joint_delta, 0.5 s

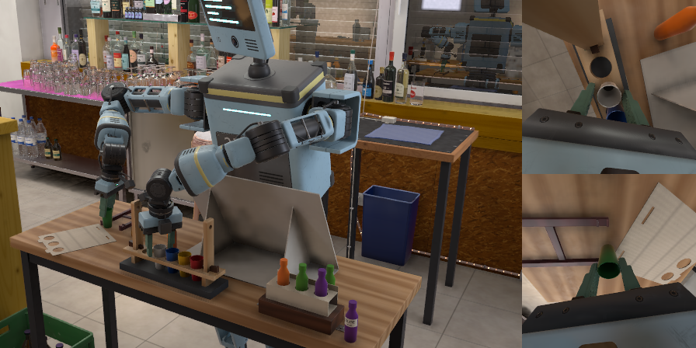R joints 109 87 -124 128 60 -73 -54, 302 -448 58, 5 -20 -98, 97 23 1, 35. L joints 108 -4 -118 69 -68 59 124, 474 -75 77, -8 -14 -99, -86 52 0, 50. Torso joints 485. Base. Camera 1643 918 791, -83 -47 -31, -50 87 1

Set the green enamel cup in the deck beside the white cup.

R500500500501500500500466 L550519526542519531507500 B500500500
